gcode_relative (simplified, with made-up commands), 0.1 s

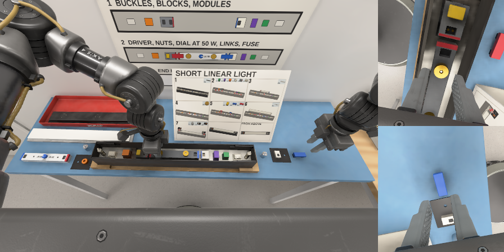R 386 -453 953, 0 0 -100, -100 2 0, 27. L 371 110 950, 0 0 -100, 100 -3 0, 32. Base. Head 0 57. Camera 120 0 1499, 54 0 -84, 0 -100 0

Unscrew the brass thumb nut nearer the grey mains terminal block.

T2 G91 G1 X0.0 Y-0.2 Z-5.7
